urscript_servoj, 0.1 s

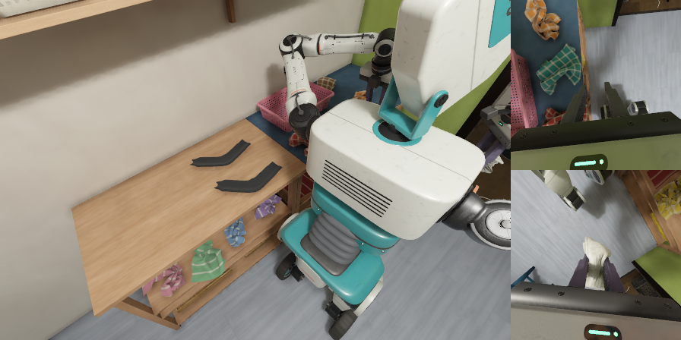R joints 127 40 -113 112 -63 83 -66, 400 -170 180, 0 0 -100, 76 64 0, 27. L joints 120 52 -94 121 102 -92 69, 416 200 223, 26 0 -97, 0 -100 0, 40. Torso joints 301. Base. Camera -418 -120 773, 38 54 -75, 75 -65 -9
servoj([2.2201, 0.7065, -1.9797, 1.9502, -1.1064, 1.4442, -1.1601]) # right
rq_move(201) # right
servoj([2.0871, 0.9029, -1.6403, 2.1057, 1.7755, -1.6034, 1.2060]) # left
rq_move(176) # left
set_torso([0.301])
set_base([0.000, 0.000, 0.0000])

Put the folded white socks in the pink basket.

set_base([0.000, 0.000, 0.0232])
